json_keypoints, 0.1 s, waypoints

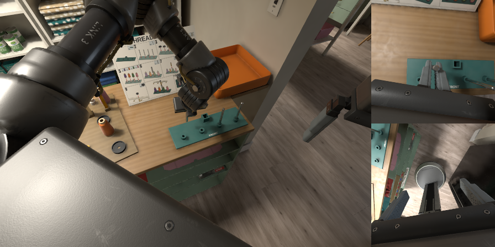R 362 -136 1269, 0 0 -100, 0 -100 0, 110. L 509 250 1004, 38 32 -87, 64 -77 0, 9. Base. Head 29 54. Camera 114 35 1526, 51 29 -81, 49 -87 0
{"right": {"points": [362.5, -136.4, 1388.5, 362.5, -71.3, 1268.6, 362.5, -201.3, 1268.5]}, "left": {"points": [462.8, 211.6, 1107.6, 518.2, 239.3, 1003.8, 499.6, 261.4, 1003.7]}, "base": [0.0, 0.0, 0.000], "head": [0.511, 0.946]}

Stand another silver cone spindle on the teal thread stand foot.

{"right": {"points": [360.9, -136.8, 1389.7, 361.0, -71.6, 1269.8, 361.0, -201.6, 1269.6]}, "left": {"points": [474.2, 150.4, 1092.7, 527.2, 180.5, 988.8, 514.4, 195.9, 988.7]}, "base": [0.2, 0.0, 0.000], "head": [0.499, 0.946]}
